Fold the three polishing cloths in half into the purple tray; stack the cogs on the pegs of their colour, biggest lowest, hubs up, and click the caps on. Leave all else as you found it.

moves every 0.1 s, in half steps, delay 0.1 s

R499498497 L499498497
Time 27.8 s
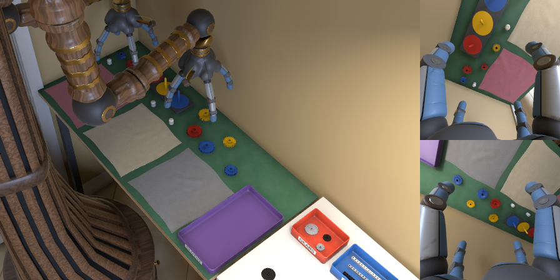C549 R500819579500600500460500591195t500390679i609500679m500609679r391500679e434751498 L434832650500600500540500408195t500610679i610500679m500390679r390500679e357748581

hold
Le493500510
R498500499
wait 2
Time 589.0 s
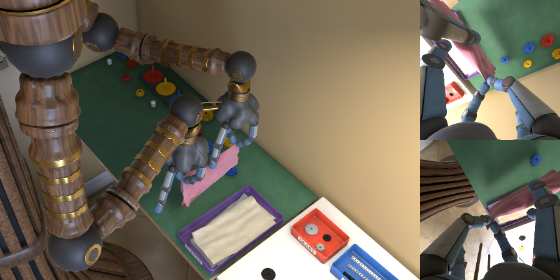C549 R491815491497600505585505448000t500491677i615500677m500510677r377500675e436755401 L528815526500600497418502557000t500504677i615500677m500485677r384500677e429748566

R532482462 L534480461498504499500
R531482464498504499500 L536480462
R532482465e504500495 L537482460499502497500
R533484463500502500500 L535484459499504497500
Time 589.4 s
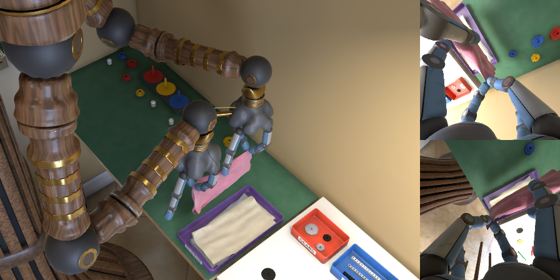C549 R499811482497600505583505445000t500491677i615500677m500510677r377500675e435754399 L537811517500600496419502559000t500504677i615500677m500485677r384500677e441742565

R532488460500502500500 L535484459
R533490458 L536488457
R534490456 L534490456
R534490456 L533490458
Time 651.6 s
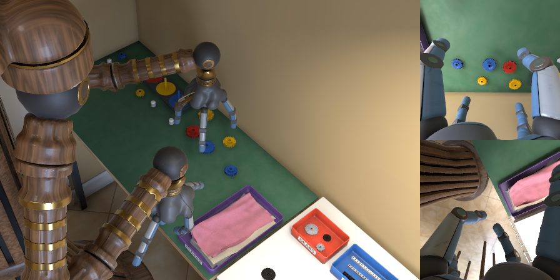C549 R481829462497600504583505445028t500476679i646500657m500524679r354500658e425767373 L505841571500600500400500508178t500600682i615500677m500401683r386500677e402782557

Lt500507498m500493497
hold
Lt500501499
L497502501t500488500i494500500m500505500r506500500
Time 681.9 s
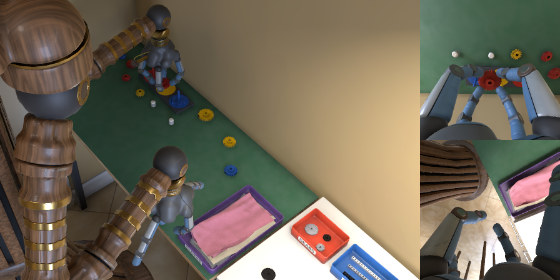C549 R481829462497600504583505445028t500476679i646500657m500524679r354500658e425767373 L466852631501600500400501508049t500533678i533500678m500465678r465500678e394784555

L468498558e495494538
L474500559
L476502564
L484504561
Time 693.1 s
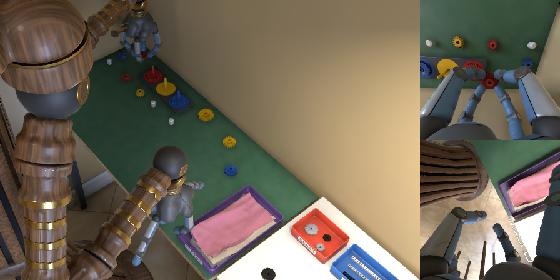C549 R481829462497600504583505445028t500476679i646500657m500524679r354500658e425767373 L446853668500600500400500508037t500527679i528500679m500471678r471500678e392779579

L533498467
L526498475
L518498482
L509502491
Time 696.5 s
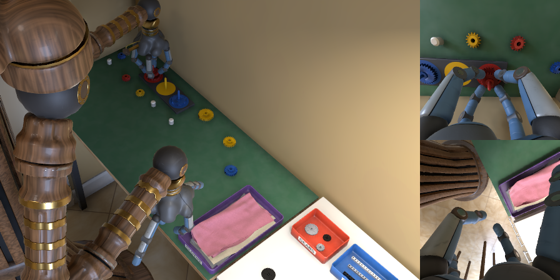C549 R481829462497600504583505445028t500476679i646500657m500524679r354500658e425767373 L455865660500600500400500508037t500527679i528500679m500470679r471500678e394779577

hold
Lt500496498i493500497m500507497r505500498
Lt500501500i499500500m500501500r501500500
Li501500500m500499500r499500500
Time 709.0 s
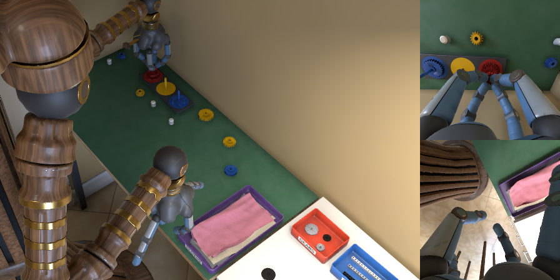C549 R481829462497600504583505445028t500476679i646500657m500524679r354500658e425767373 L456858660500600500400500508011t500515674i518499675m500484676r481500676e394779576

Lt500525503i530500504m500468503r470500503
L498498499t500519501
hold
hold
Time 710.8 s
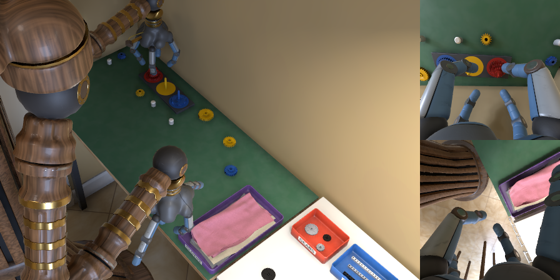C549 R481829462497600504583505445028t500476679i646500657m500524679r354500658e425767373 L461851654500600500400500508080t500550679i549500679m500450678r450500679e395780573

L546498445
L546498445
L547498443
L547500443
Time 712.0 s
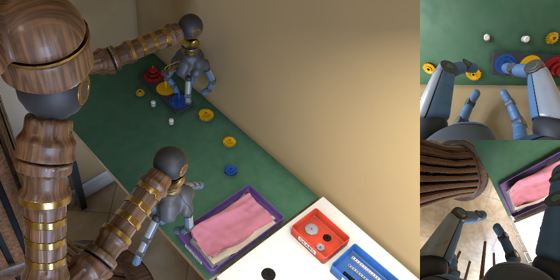C549 R481829462497600504583505445028t500476679i646500657m500524679r354500658e425767373 L493852616500600500400500508080t500550679i549500679m500450678r450500679e402781566

L536540466
L525546476
L516546485
L506540492
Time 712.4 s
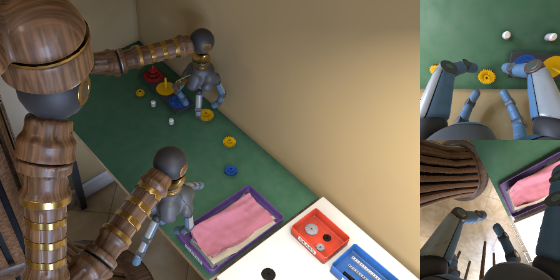C549 R481829462497600504583505445028t500476679i646500657m500524679r354500658e425767373 L502860609499600500400499508080t500550679i549500679m500450678r450500679e406780569

L501528498
L498512499
L498502499
hold
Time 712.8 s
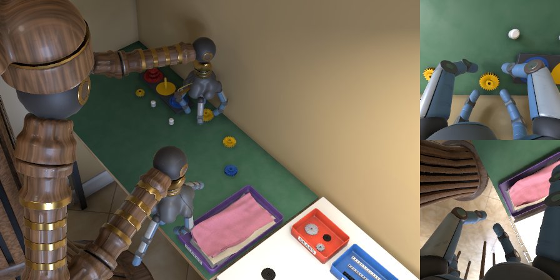C549 R481829462497600504583505445028t500476679i646500657m500524679r354500658e425767373 L503867608500600500400500508080t500550679i549500679m500450678r450500679e407779570

hold
hold
L500502500
L502508501
L502510501
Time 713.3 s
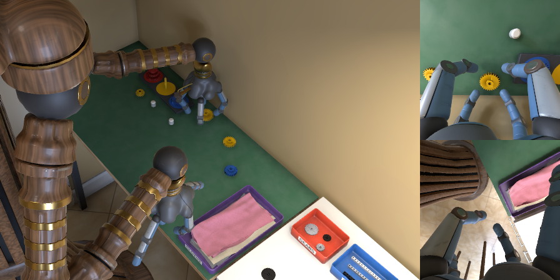C549 R481829462497600504583505445028t500476679i646500657m500524679r354500658e425767373 L503868608500600500400500508080t500550679i549500679m500450678r450500679e408779570

L500510500
L499508502
L497508501500500500500
L498510499
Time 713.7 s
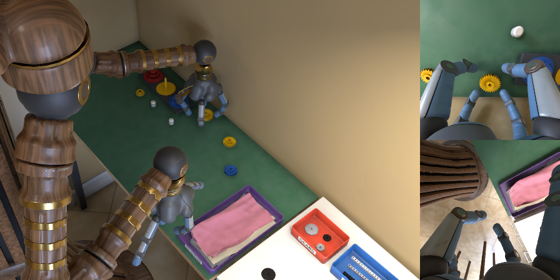C549 R481829462497600504583505445028t500476679i646500657m500524679r354500658e425767373 L504870608500600500400500508080t500550679i549500679m500450678r450500679e409779571

L498508499
L497506501
L498504499
hold
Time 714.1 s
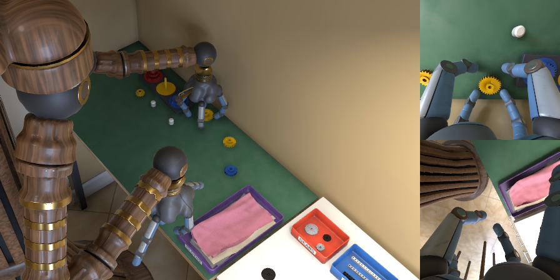C549 R481829462497600504583505445028t500476679i646500657m500524679r354500658e425767373 L504872608500600500400500508080t500550679i549500679m500450678r450500679e409779571

hold
Lt500495500i495500500m500504500r504500500
Lr505500500
Lt500495500i495500500m500504500
Li497500500m500504500r504500500
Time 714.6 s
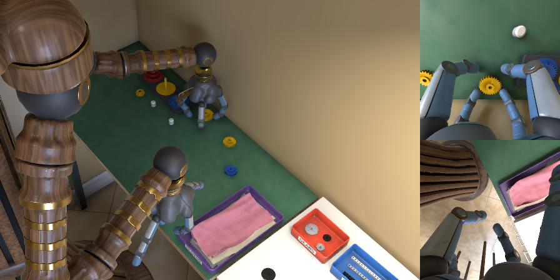C549 R481829462497600504583505445028t500476679i646500657m500524679r354500658e425767373 L504872608500600500400500508075t500547679i547500679m500452678r452500679e409779571

Lt500497499i496500499m500503499r504500499
Lt500494498i491500497m500509498r509500497
Lt500500501i500500501m500502500r502500500
Lt500502501i503500501m500501501r500499501
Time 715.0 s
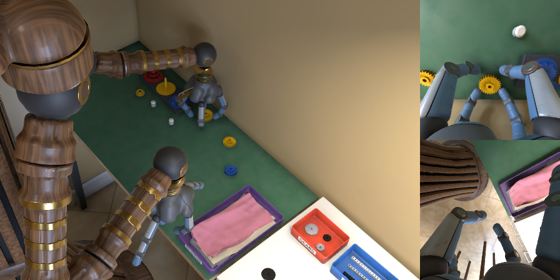C549 R481829462497600504583505445028t500476679i646500657m500524679r354500658e425767373 L504872608500600500400500508066t500541678i541500678m500456678r457501678e409779571

Lm499500501
Li502500500
L496500498
L493500497
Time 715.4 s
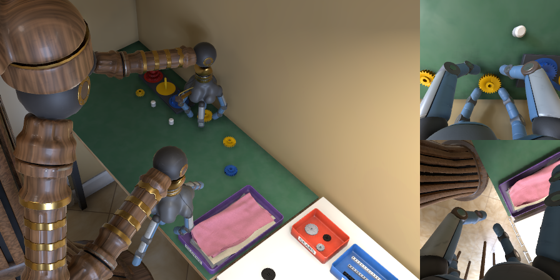C549 R481829462497600504583505445028t500476679i646500657m500524679r354500658e425767373 L504872608500600500400500508067t500543679i543500679m500456679r456500679e409779571

L491500496r501499500
L490500493
L490500493
L488500492
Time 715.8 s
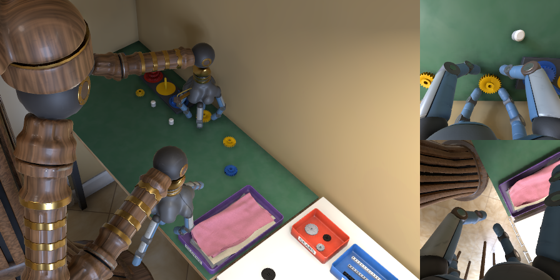C549 R481829462497600504583505445028t500476679i646500657m500524679r354500658e425767373 L503872607500600500400500508067t500543679i543500679m500456679r456500679e408779570

L488500492
L490500493m499502500r502500499
L492500494
hold
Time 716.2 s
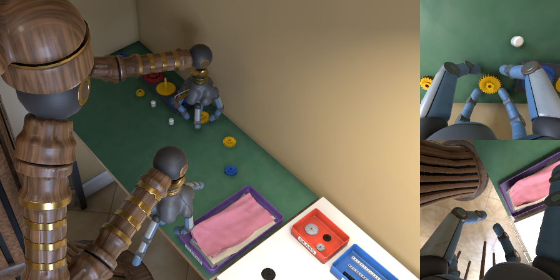C549 R481829462497600504583505445028t500476679i646500657m500524679r354500658e425767373 L501872606500600500400500508068t500543679i543500679m500456679r456500679e406780567

L496500498
Lr502499499
Lm500503499
hold
Lr502499500
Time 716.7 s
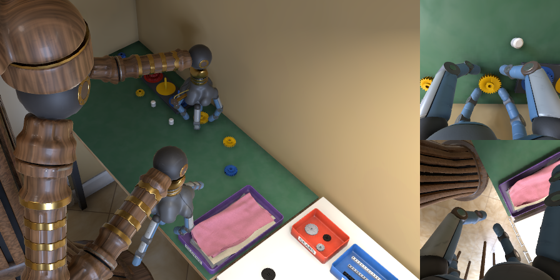C549 R481829462497600504583505445028t500476679i646500657m500524679r354500658e425767373 L500872605500600500400500508067t500543679i543500679m500457679r457500678e406780567

hold
Lm500502499
hold
L501500503
L505500504
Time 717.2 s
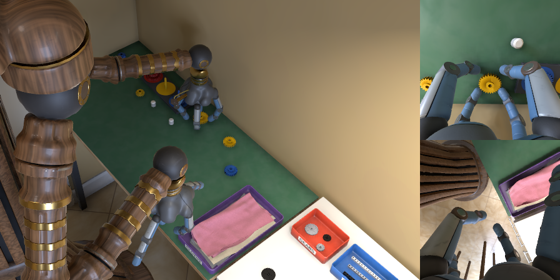C549 R481829462497600504583505445028t500476679i646500657m500524679r354500658e425767373 L500872605500600500400500508066t500543679i543500679m500457679r457500679e406780567

L506498505
L505498507m499500500
L504500506m500499501r499501500
hold
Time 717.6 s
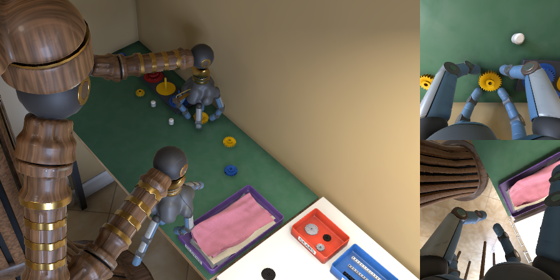C549 R481829462497600504583505445028t500476679i646500657m500524679r354500658e425767373 L502873607500600500400500508065t500543679i543500679m500458678r458499679e407780569

L500500500
Lm500499500
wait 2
Lt500495500i496500500m500504500r504500500
Li495500500r505500500
L499500502t500494500m500505500
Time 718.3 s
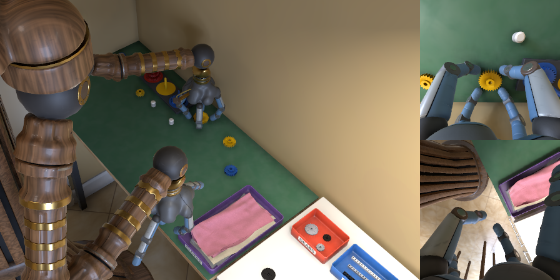C549 R481829462497600504583505445028t500476679i646500657m500524679r354500658e425767373 L502873607500600500400500508063t500541679i542500679m500459679r459500679e408779569

Lt500494500i495500500m500505500r505500500
Lt500494500i495500500m500505500r505500500
Lt500494500i495500500m500505500r505500500
Lt500498499i495500500m500502500r501500500
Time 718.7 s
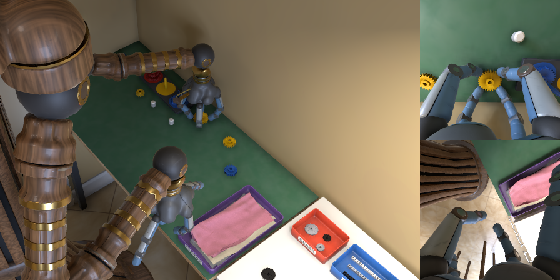C549 R481829462497600504583505445028t500476679i646500657m500524679r354500658e425767373 L502873607500600500400500508052t500535680i536500679m500464679r464500679e408779569

Lt500496498i497500498m500504498r503500498
Lt500492496i492500496m500509496r509500496
Lt500489495i487500494m500514494r515500494
Lt500488495i486500494m500515494r516500494
Lt500489496r515500494
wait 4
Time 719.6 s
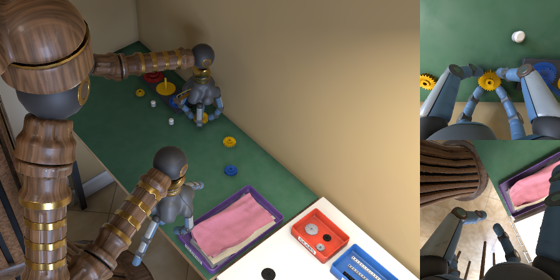C549 R481829462497600504583505445028t500476679i646500657m500524679r354500658e425767373 L502873607500600500400500508049t500533679i534500678m500465678r466500678e408779569

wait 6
L498482499
L497466501
L495452502
L492442503
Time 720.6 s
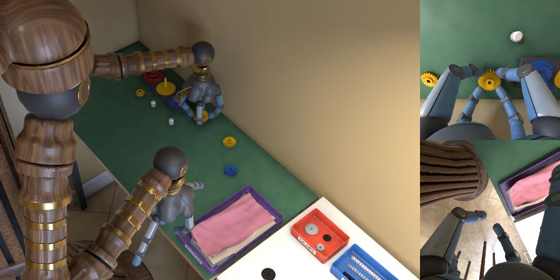C549 R481829462497600504583505445028t500476679i646500657m500524679r354500658e425767373 L502869607500600500400500508049t500533679i534500678m500465678r466500678e407780569

L488440506
L487442509
L481454517
L474466525
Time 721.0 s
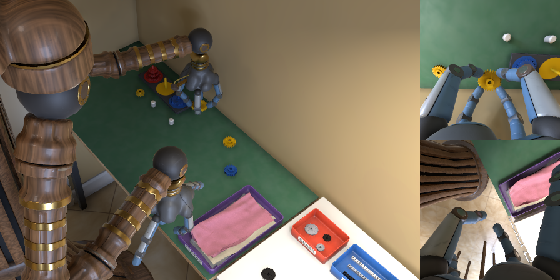C549 R481829462497600504583505445028t500476679i646500657m500524679r354500658e425767373 L500856608500600500400500508049t500533679i534500678m500465678r466500678e404781566

L466480535
L460490541
L459496545
L458496546
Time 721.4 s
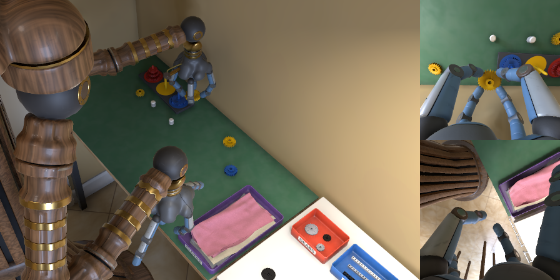C549 R481829462497600504583505445028t500476679i646500657m500524679r354500658e425767373 L493851616500600500400500508049t500533679i534500678m500465678r466500678e402781565

L456496545
L456498545
L456498545
L456498545
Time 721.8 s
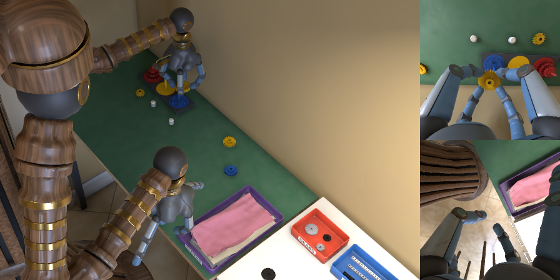C549 R481829462497600504583505445028t500476679i646500657m500524679r354500658e425767373 L484851626500600500400500508049t500533679i534500678m500465678r466500678e399782565

L453498546e488498512
L457500544
L460502541
L464502534
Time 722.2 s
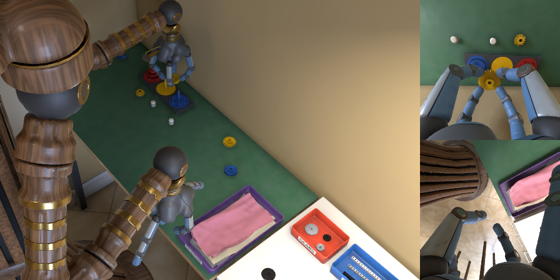C549 R481829462497600504583505445028t500476679i646500657m500524679r354500658e425767373 L474851637500600500400500508049t500533679i534500678m500465678r466500678e397781567

L472500526
L481500517
L490502506
L497504501
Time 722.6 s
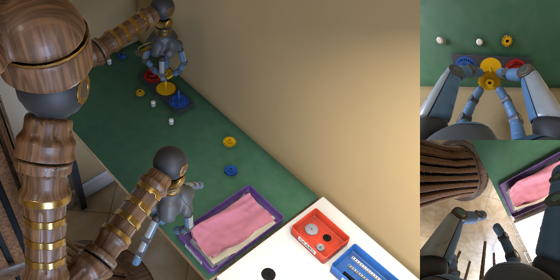C549 R481829462497600504583505445028t500476679i646500657m500524679r354500658e425767373 L468852643500600500400500508049t500533679i534500678m500465678r466500678e396781568

Li486499494m499515493r514501494
hold
hold
hold
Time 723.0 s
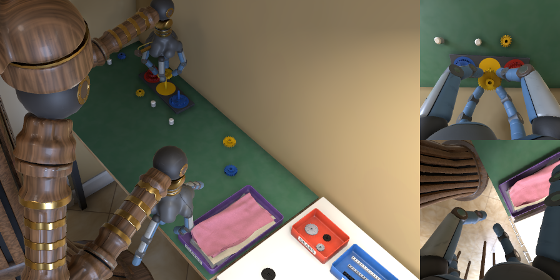C549 R481829462497600504583505445028t500476679i646500657m500524679r354500658e425767373 L468852643500600500400500508049t500533679i534500678m500465678r466500678e396781568

hold
L499500497
L498502499
L498504499
L498506499
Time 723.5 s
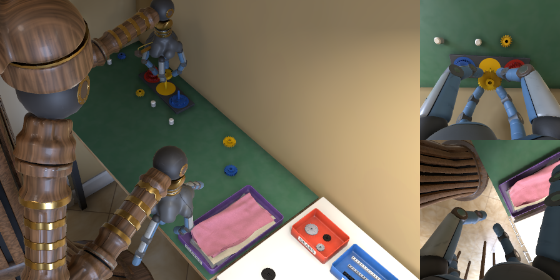C549 R481829462497600504583505445028t500476679i646500657m500524679r354500658e425767373 L468853643500600500400500508049t500533679i534500678m500465678r466500678e396781568

L498508499
L498510499
L498510499
L498508499
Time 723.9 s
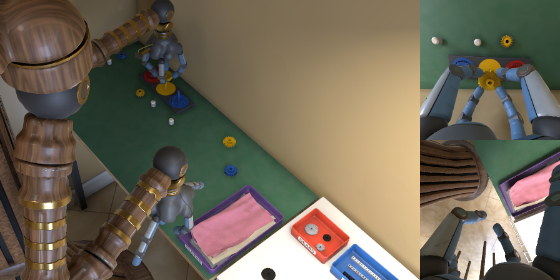C549 R481829462497600504583505445028t500476679i646500657m500524679r354500658e425767373 L468855643500600500400500508049t500533679i534500678m500465678r466500678e396781568

L498508499
L501510498
L501510498
L498508499
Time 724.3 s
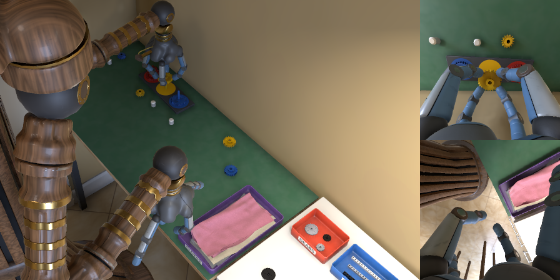C549 R481829462497600504583505445028t500476679i646500657m500524679r354500658e425767373 L468858643500600500400500508049t500533679i534500678m500465678r466500678e396781568

L498508499
L498510499
L498510499
L498508499i487500494m500514494r515499494
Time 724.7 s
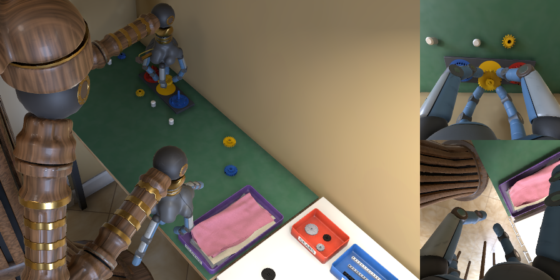C549 R481829462497600504583505445028t500476679i646500657m500524679r354500658e425767373 L468860643500600500400500508049t500533679i534500678m500465678r466500678e396781569

L498508499
L498508499
L498508499
L498510499
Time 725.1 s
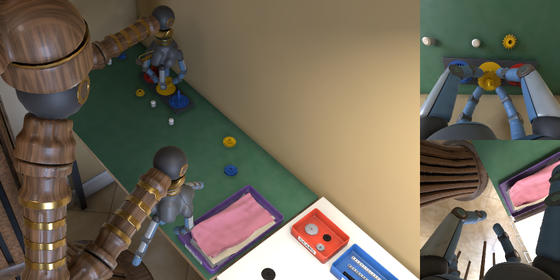C549 R481829462497600504583505445028t500476679i646500657m500524679r354500658e425767373 L468863643500600500400500508049t500533679i534500678m500465678r466500678e396781569

L498510499
L498508499
L498508499
L498510499
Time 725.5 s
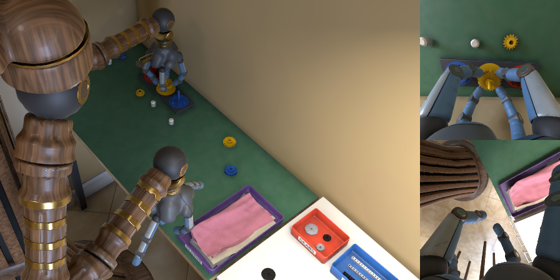C549 R481829462497600504583505445028t500476679i646500657m500524679r354500658e425767373 L468865643500600500400500508049t500533679i534500678m500465678r466500678e396781569

L498510499
L498508499
L498508499
L498508499
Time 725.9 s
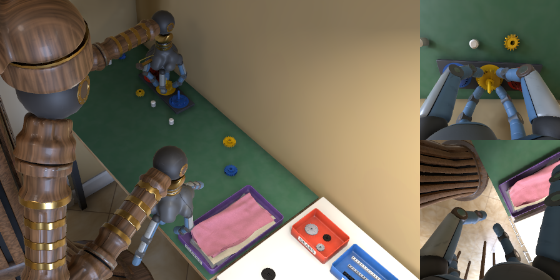C549 R481829462497600504583505445028t500476679i646500657m500524679r354500658e425767373 L468868643500600500400500508049t500533679i534500678m500465678r466500678e397781569

L500508500
L500508500
L499506497
hold
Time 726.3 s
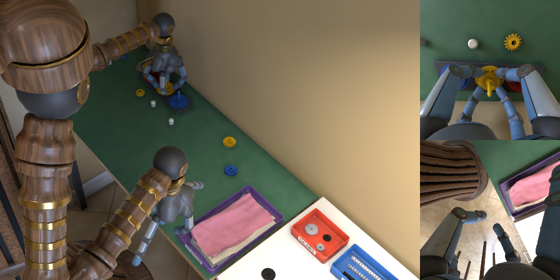C549 R481829462497600504583505445028t500476679i646500657m500524679r354500658e425767373 L468870643500600500400500508049t500533679i534500678m500465678r466500678e397781570

hold
L498500499t500495498i493500498m500508498r508500498
Lt500501500i499500500m500501500r501500500
Li501500500m500499500r499500500
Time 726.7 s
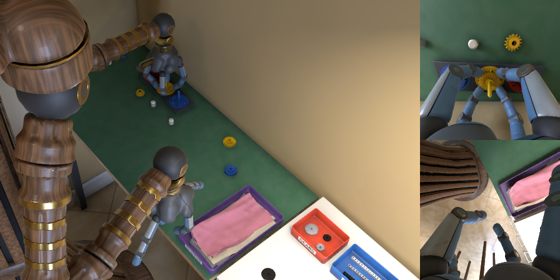C549 R481829462497600504583505445028t500476679i646500657m500524679r354500658e425767373 L468870643500600500400500508049t500533679i534500678m500464679r465500679e397781570

Lt500502500i501500500m500499500r498500500
Li502500499m500498499r498500499
Lt500503500i503500500m500497500r497500500
Lt500510500i508500500m500491500r492500500
Lt500511500m500493500r494500500
Lt500510500i504500500m500494500r494500500
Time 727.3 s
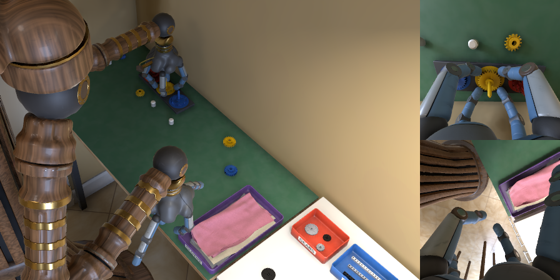C549 R481829462497600504583505445028t500476679i646500657m500524679r354500658e425767373 L468870643500600500400500508063t500541679i541500678m500458678r459500678e397781570

Lt500506500m500496501
Lt500501500i501500501m500499501
L498498499t500496499i496500499m500504499r505500499
L498490499t500491498i490500497m500510497r511500497
L498474499t500489497i486500495m500514495r515500495
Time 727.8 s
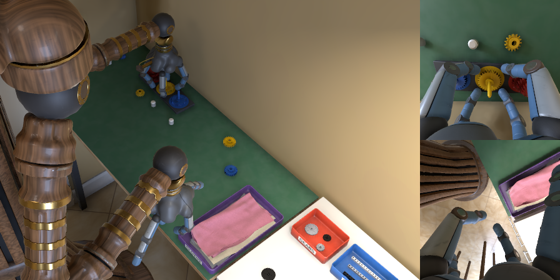C549 R481829462497600504583505445028t500476679i646500657m500524679r354500658e425767373 L468870643500600500400500508071t500547678i543500679m500456679r456500678e397781570

L498454499t500491497i489500496m500512496r512500496
L499440497t500504502i509500503m500493503r491500503
L503438493t500506503i509500504m500491504r491500504
L511446487t500503501i503500502m500496502r497500502
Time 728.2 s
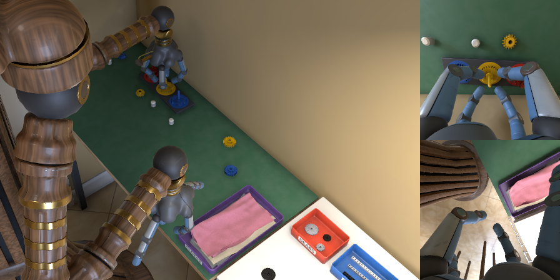C549 R481829462497600504583505445028t500476679i646500657m500524679r354500658e425767373 L468861643500600500400500508050t500537676i532500675m500467675r468500675e396781568

L521462475t500500501i501500501m500499501r499500501
L534480461t500499500i499500500m500501500r501500500
L541492451t500495499i494500498m500506498r505500498
L545496448t500501500i501500500m500499500r499500500
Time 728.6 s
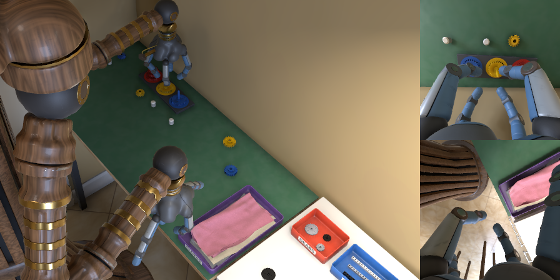C549 R481829462497600504583505445028t500476679i646500657m500524679r354500658e425767373 L473852637500600500400500508061t500541678i538500678m500461678r462500678e397782566

L546498446t500497499i496500499m500504499r504500499
L546498446t500501501i505500502m500497502r496500502
L546498446
L546498446e508498506
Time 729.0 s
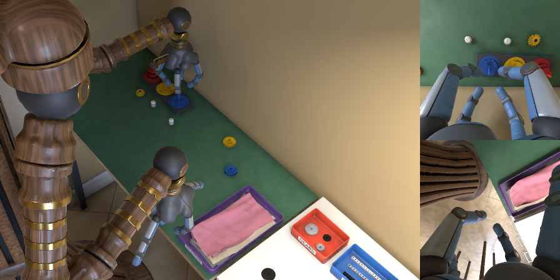C549 R481829462497600504583505445028t500476679i646500657m500524679r354500658e425767373 L484852626500600500400499508055t500539678i536500677m500463677r464500677e399782565

L546500446
L545502448m500499500
L546502446
L545502448
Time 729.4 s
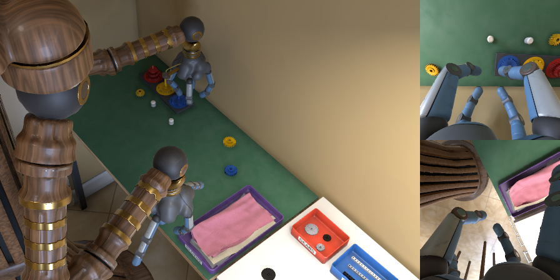C549 R481829462497600504583505445028t500476679i646500657m500524679r354500658e425767373 L494852614499600500400499508059t500540679i540500679m500461679r461500679e402781566

L545502448
L546502446499500497500
L546502446
L545502448
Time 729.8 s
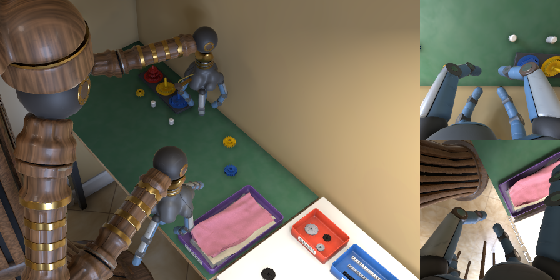C549 R481829462497600504583505445028t500476679i646500657m500524679r354500658e425767373 L505853602500600500400500508060t500540679i540500679m500460679r461500679e407780568

L545502448
L547504449
L544510450
L543516452e537484515
